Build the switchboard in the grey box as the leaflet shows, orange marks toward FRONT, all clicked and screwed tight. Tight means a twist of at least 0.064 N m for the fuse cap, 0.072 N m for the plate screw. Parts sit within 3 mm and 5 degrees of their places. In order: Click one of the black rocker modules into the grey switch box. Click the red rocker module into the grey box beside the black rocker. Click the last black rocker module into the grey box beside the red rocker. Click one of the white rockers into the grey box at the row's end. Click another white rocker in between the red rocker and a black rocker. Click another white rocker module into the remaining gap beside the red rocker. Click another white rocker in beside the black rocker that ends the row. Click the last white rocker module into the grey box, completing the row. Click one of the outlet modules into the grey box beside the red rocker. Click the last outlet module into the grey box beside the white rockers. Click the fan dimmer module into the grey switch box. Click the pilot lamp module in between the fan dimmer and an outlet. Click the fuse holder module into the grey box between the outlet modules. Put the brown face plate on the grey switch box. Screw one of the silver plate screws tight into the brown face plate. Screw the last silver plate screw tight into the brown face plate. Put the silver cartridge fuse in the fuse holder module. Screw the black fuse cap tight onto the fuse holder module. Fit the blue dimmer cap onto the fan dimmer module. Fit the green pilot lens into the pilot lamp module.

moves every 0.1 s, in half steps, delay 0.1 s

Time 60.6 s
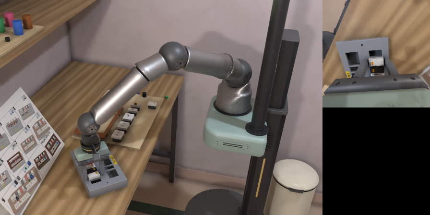C532 R443740509500600500411500455051e512634544

R501466504
R512460530500506500500
R524464562500512500500
R535474593500514500500
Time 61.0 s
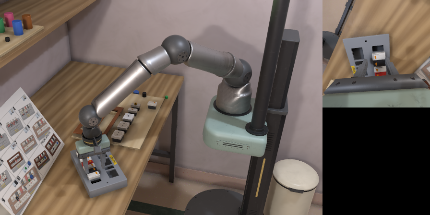C532 R445733514500600500409500457051e514628546

R544488612500514500504
R546496618501516499500
R545498616501518499500
R545500616500518500500
